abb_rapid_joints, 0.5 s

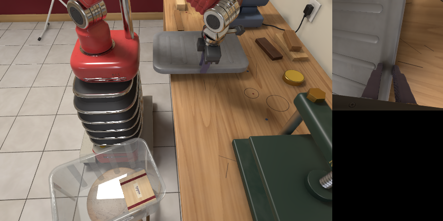R joints -53 31 88 15 73 -43, 304 484 919, -31 0 -95, 95 -1 -31, 24. Camera 968 302 1470, -63 3 -78, 5 100 1
MoveAbsJ [-52.6,31.0,88.2,15.1,72.8,-42.8], vmax, fine, tool0;
g_MoveTo 23.8;

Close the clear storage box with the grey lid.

MoveAbsJ [-46.8,25.1,95.2,17.8,70.0,-34.4], vmax, fine, tool0;
g_MoveTo 0.0;
